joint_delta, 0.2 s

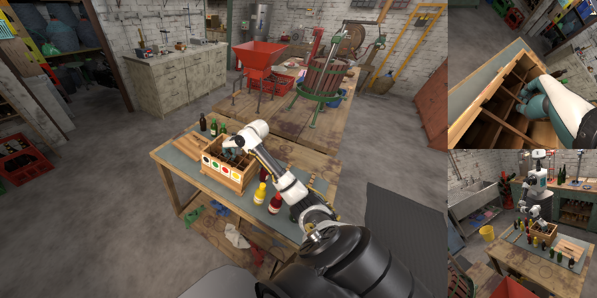R joints 17 40 103 47 -79 -15, 503 -395 116, 2 -9 -100, 92 40 -1, 1, tips 14 38 125, 23 54 125, 6 53 126, -10 43 56, -22 42 51. Torso joints 356. Base. Head -35 40. Camera 75 -53 664, 61 -43 -67, -57 -82 2

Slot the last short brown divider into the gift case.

R498498499498500499499t499500500i501500500m500499500r500500500l500500500 B500500500
